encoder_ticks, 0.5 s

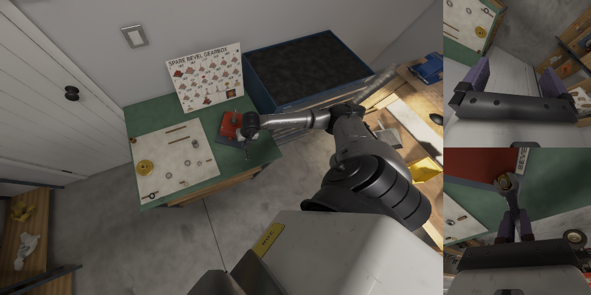R joints 10 62 -41 118 -127 81 81, 340 -346 929, -1 2 -100, -60 -80 -1, 13. L joints -23 135 28 92 130 -87 21, 487 395 1433, 0 0 -100, 0 100 0, 94. Torso joints 583. Base. Head -45 68. Camera 200 -40 1627, 26 -26 -93, -71 -71 0
2163,2750,1585,3396,598,2967,2971,13,1785,3583,2370,3091,3533,1060,2286,94,583,0,0,2048,1537,2822

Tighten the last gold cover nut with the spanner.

2163,2691,1622,3379,575,3014,3194,8,1785,3584,2370,3091,3533,1060,2286,94,583,0,0,2048,1537,2822
